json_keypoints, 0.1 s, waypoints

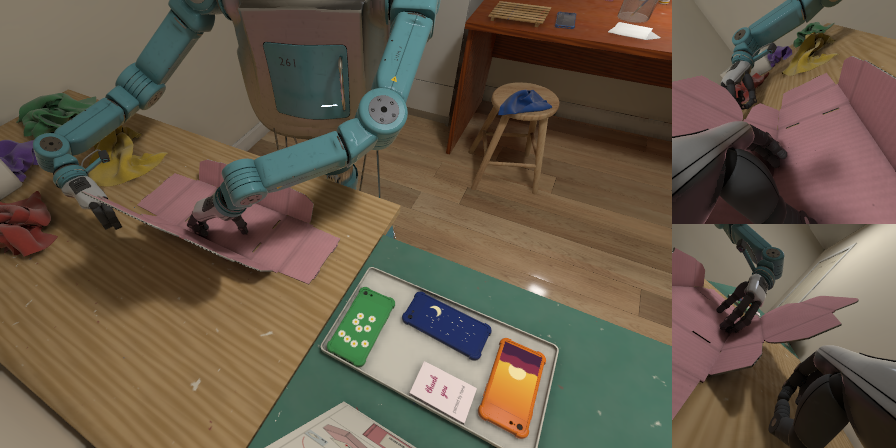R 542 -355 33, 25 36 -90, 52 73 44, 0, tips 17 39 106, 20 51 108, 6 44 68. L 487 -125 18, -16 -4 -99, -12 99 -2, 76, tips 15 -1 125, 21 -93 126, 5 -90 125. Base. Camera 979 289 664, -63 -19 -75, -22 97 -6
{"right": {"points": [511.8, -398.3, 140.6, 536.7, -362.3, 28.4, 547.0, -347.6, 37.2], "thumb": [17.5, 39.4, 106.0], "index": [19.7, 50.9, 107.8], "middle": [6.4, 43.6, 68.3]}, "left": {"points": [507.0, -119.9, 136.6, 481.7, -77.5, 17.1, 493.2, -172.7, 19.4], "thumb": [15.4, -0.6, 125.1], "index": [21.1, -93.2, 125.6], "middle": [4.9, -89.9, 125.0]}, "base": [0.0, 0.0, 0.000]}

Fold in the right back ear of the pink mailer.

{"right": {"points": [509.8, -393.6, 134.7, 534.3, -357.6, 22.4, 544.8, -342.8, 31.3], "thumb": [17.7, 41.9, 104.9], "index": [20.0, 49.3, 107.1], "middle": [6.4, 43.7, 69.1]}, "left": {"points": [507.6, -120.3, 122.0, 480.5, -71.9, 4.2, 492.8, -172.4, 3.6], "thumb": [14.9, -0.4, 124.2], "index": [21.1, -93.7, 125.6], "middle": [1.4, -102.3, 127.0]}, "base": [0.3, -0.1, 0.000]}
